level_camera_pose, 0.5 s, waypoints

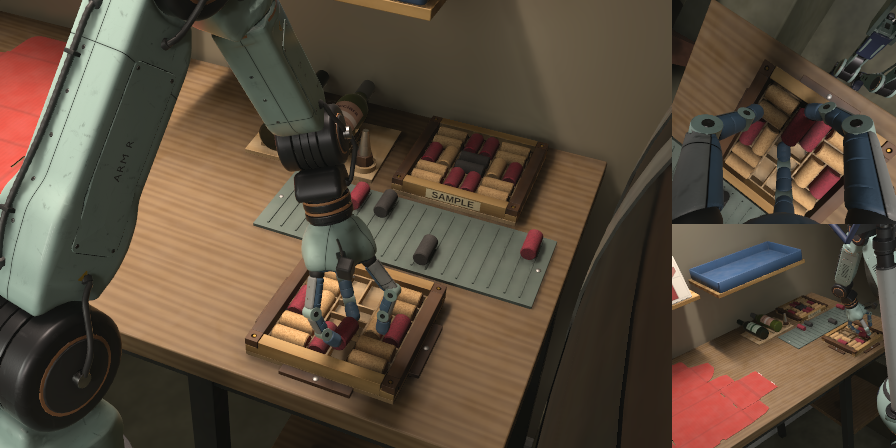R 51 851 860, 24 92 -30, -89 34 32, 55, tips 0 -35 147, 31 17 147, -31 18 147. Base. Camera 915, 2 62 78, 100 -3 0
R513713465524592470411534532055t500500500i500500500m500500500 B500500500

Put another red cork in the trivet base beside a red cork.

R513717465524592469411533531067t500493500i504504499m495504499
